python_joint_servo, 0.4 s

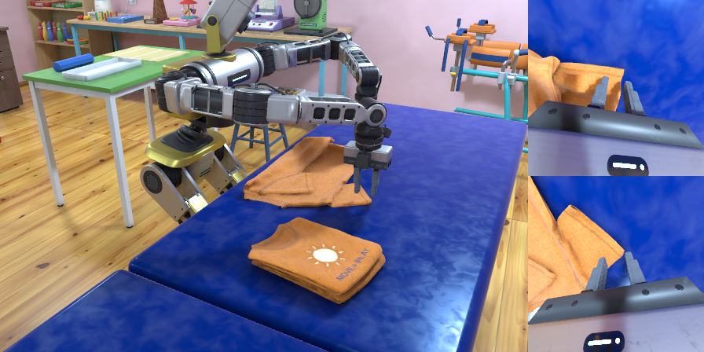R joints 95 15 -102 63 -81 82 -47, 557 -87 41, 2 0 -100, 100 6 2, 33. L joints 100 56 -104 109 93 -82 -29, 421 243 41, 0 0 -100, 99 14 0, 27. Torso joints 230. Base. Camera 924 -1173 615, -48 77 -43, 85 52 -1
right.servo_j([1.661, 0.265, -1.787, 1.097, -1.419, 1.423, -0.822])
right.gripper.move(0.033)
left.servo_j([1.738, 0.973, -1.819, 1.905, 1.623, -1.439, -0.509])
left.gripper.move(0.027)
torso.move(0.230)
base.move(0.000, 0.000, 0.000)

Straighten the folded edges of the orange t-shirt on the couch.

right.servo_j([1.620, 0.241, -1.794, 1.045, -1.419, 1.411, -0.850])
left.servo_j([1.694, 0.967, -1.834, 1.899, 1.584, -1.398, -0.480])
